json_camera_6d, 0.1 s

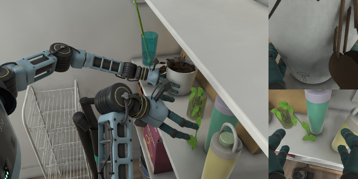R 122 77 662, 76 24 60, 40 56 -73, 101, tips 19 -59 131, 19 59 132, -19 59 132, -19 -58 132. L 190 -40 1083, 98 21 2, -12 60 -79, 112, tips 18 64 130, 19 -66 131, -19 -59 133, -19 58 133. Camera 675, 0 -79 -61
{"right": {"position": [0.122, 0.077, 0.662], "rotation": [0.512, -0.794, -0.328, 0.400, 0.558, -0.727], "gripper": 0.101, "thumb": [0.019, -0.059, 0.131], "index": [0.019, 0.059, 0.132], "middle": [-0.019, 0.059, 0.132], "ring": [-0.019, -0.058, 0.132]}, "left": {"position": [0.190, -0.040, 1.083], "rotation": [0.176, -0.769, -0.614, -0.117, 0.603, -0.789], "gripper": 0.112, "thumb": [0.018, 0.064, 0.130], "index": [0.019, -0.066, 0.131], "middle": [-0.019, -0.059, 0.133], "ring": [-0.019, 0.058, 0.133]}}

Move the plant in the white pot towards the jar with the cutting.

{"right": {"position": [0.121, 0.077, 0.662], "rotation": [0.512, -0.794, -0.328, 0.400, 0.558, -0.727], "gripper": 0.101, "thumb": [0.019, -0.059, 0.131], "index": [0.019, 0.059, 0.131], "middle": [-0.019, 0.059, 0.132], "ring": [-0.019, -0.058, 0.132]}, "left": {"position": [0.190, -0.035, 1.086], "rotation": [0.174, -0.769, -0.615, -0.117, 0.604, -0.788], "gripper": 0.099, "thumb": [0.019, 0.031, 0.135], "index": [0.019, -0.010, 0.132], "middle": [-0.019, -0.009, 0.132], "ring": [-0.019, 0.008, 0.131]}}
